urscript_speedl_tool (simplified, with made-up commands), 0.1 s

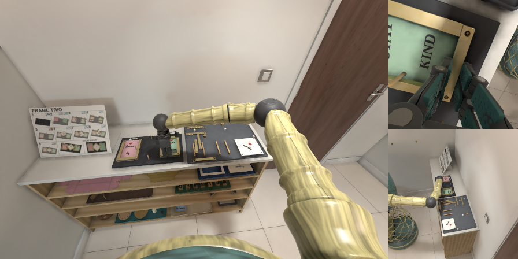R -160 678 580, 1 100 -1, 12 -1 -99, 15. Base. Head -9 40. Camera 724, 0 65 76, 100 0 0

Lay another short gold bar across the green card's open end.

speedl(in_tool([0.000, 0.001, 0.005, 0.00, 0.00, 0.00]), a=5)
rq_move(197)
set_base([0.000, 0.000, 0.00])
set_head([0.00, 0.00])
